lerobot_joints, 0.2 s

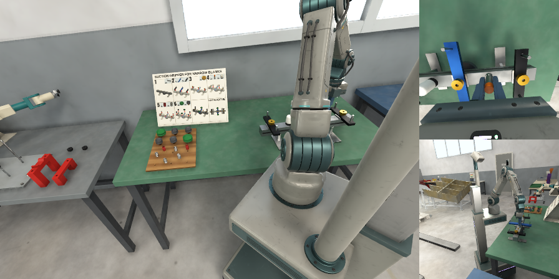R joints 58 29 -30 109 19 46 -55, 128 -469 943, 0 -1 -100, -68 -74 1, 17. Torso joints 513. Base. Camera -33 451 1451, 56 -54 -63, -74 -66 -9
{"j1.pos": 58.1, "j2.pos": 28.8, "j3.pos": -29.8, "j4.pos": 109.4, "j5.pos": 18.9, "j6.pos": 46.4, "j7.pos": -55.5, "grip.pos": 15, "t1.pos": 512.6, "forward.pos": 0.0, "left.pos": 0.0, "turn_left.pos": 0.0}

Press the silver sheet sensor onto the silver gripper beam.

{"j1.pos": 58.2, "j2.pos": 28.8, "j3.pos": -29.8, "j4.pos": 109.5, "j5.pos": 18.9, "j6.pos": 46.4, "j7.pos": -55.6, "grip.pos": 0, "t1.pos": 512.6, "forward.pos": 0.0, "left.pos": -0.1, "turn_left.pos": 0.0}
